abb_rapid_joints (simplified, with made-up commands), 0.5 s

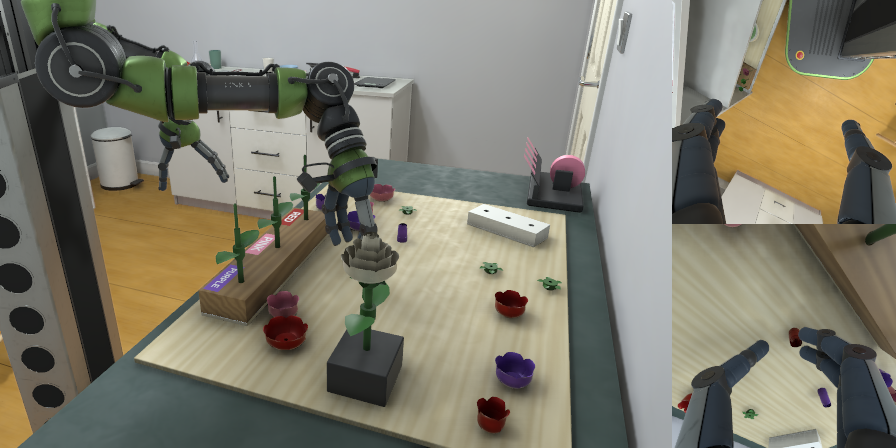R joints -11 0 87 -39 -77 -101, 482 -213 920, 1 1 -100, -48 88 0, 33, tips 0 -25 145, 12 25 147, -12 25 147. L joints -1 -39 108 0 -100 1, 137 215 870, 16 1 -99, -99 0 -16, 126, tips 0 75 145, 12 -74 147, -12 -74 147. Torso joints 831. Base. Camera 429 -988 1308, 3 91 -42, 100 -4 0
T_ROB_R: MoveAbsJ [-11.4,0.0,87.0,-39.1,-76.5,-101.1], v10, fine, tool0;
T_ROB_R: g_MoveTo 32.9;
T_ROB_R: Set_thumb [0.0,-25.4,145.4];
T_ROB_R: Set_index [11.5,24.5,146.8];
T_ROB_R: Set_middle [-11.5,24.6,146.7];
T_ROB_L: MoveAbsJ [-0.7,-39.4,108.1,0.2,-100.0,0.8], v10, fine, tool0;
T_ROB_L: g_MoveTo 126.1;
T_ROB_L: Set_thumb [0.0,75.2,145.4];
T_ROB_L: Set_index [11.5,-74.1,146.5];
T_ROB_L: Set_middle [-11.5,-74.1,146.5];
Set_torso [830.6];
Set_base [0.0,0.0,0.0];

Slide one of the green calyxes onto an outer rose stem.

T_ROB_R: MoveAbsJ [-11.3,-0.4,87.7,-39.1,-76.5,-101.3], v500, fine, tool0;
T_ROB_R: g_MoveTo 32.5;
T_ROB_R: Set_thumb [0.0,-25.3,145.4];
T_ROB_R: Set_index [11.5,24.0,146.7];
T_ROB_R: Set_middle [-11.5,24.1,146.6];
T_ROB_L: MoveAbsJ [-1.8,-39.8,108.4,0.7,-99.7,1.9], v300, fine, tool0;
Set_base [47.9,91.3,13.3];
